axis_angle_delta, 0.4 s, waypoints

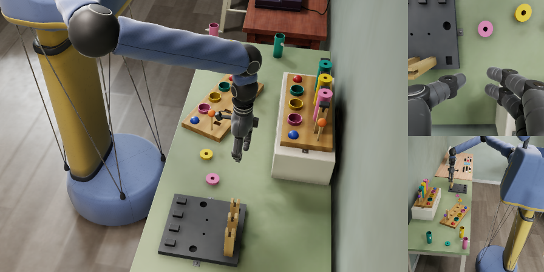R 754 -456 214, 1 0 -100, -3 100 0, 31, tips 0 -27 176, 15 26 178, -15 26 178. Base. Camera 946 -1529 1353, -20 68 -70, 96 29 1

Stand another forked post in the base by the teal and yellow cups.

position: 2.5 -15.0 -2.1; rotation: -0.09 -0.03 1.00 3.9; gripper: 3.1; thumb: 0.0 0.0 0.0; index: 0.0 0.0 0.0; middle: 0.0 0.0 0.0
base: 0.0 0.0 0.0
